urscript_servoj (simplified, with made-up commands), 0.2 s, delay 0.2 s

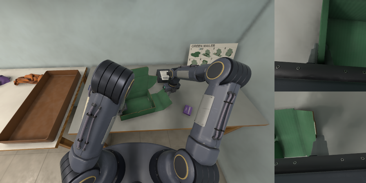R joints 2 46 -3 86 -24 49 -4, 536 -245 57, 0 0 -100, 27 -96 0, 0. L joints -51 56 -42 127 -1 -5 40, 419 133 21, 38 11 -92, 27 -96 0, 9. Torso joints 535. Base. Head 0 52. Camera 47 -1 721, 61 0 -79, 0 -100 0
right: servoj([0.0416, 0.7963, -0.0511, 1.5007, -0.4154, 0.8569, -0.0774])
right: rq_move(255)
left: servoj([-0.8936, 0.9730, -0.7307, 2.2204, -0.0199, -0.0869, 0.7056])
left: rq_move(233)
set_torso([0.535])
set_base([0.000, 0.000, 0.0000])
set_head([0.0011, 0.9087])

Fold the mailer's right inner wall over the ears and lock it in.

right: servoj([0.1809, 0.7836, 0.0890, 1.4422, -0.2448, 0.9767, -0.2428])
right: rq_move(227)
left: servoj([-0.9090, 1.0064, -0.7374, 2.2273, -0.0026, -0.1318, 0.7186])
left: rq_move(238)
set_torso([0.534])
set_base([0.000, 0.000, 0.0003])
set_head([0.0010, 0.9075])
